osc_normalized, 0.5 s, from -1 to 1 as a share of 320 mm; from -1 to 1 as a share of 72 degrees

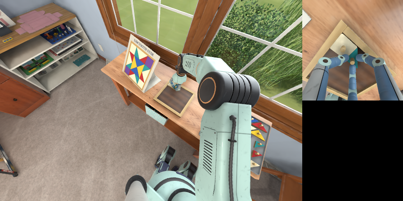R 499 359 38, 0 -1 -100, 22 -98 1, 23, tips 0 -19 146, 16 9 146, -18 10 146. Base. Camera 32 247 689, 35 27 -90, 60 -80 0

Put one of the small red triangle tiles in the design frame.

[-0.012, -0.070, 0.110, -0.001, 0.002, 0.047, 0.70, 0.000, 0.008, 0.001, -0.004, -0.001, 0.001, 0.008, -0.005, 0.000, 0.000, 0.000, 0.000]
